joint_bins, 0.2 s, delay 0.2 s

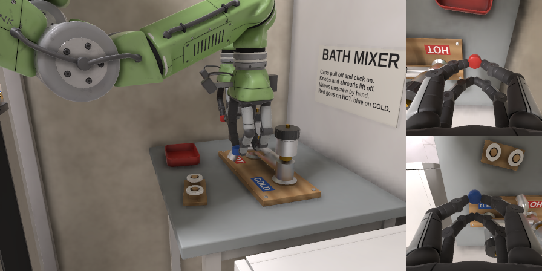R joints -18 -39 88 61 125 142 52, 410 -91 130, 1 0 -100, -1 100 0, 16, tips 18 -14 145, 18 17 146, -18 5 145, -18 -5 145. L joints 4 -19 75 53 54 -140 -40, 484 224 110, 0 0 -100, -1 100 0, 17, tips 18 17 146, 18 -16 146, -18 -5 146, -18 5 146. Torso joints 737. Base. Camera 178 -641 341, 24 92 -30, 97 -25 -2

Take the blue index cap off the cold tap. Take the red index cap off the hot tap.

130 119 100 150 145 103 143 1 128 120 135 128 137 138 128 136 139 128 120 139 130 133 109 128 114 151 112 2 128 123 124 128 135 121 128 134 120 128 122 120 128 128 128 128
